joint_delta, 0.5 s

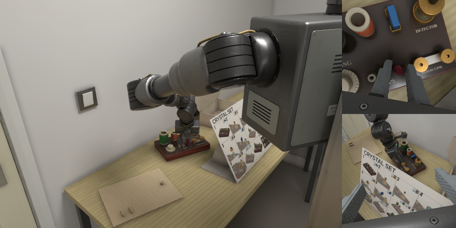R joints 53 52 -38 123 -64 5 -111, 494 -161 401, 25 80 -54, 97 -21 14, 110. L joints 62 26 -91 80 -49 -31 -71, 598 165 72, 36 -13 -92, -34 -94 0, 23. Torso joints 891. Base. Camera -420 532 709, 87 -25 -42, -29 -96 -3

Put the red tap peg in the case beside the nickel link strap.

R499500500500500500500500 L505502503509490498508500 B500500500
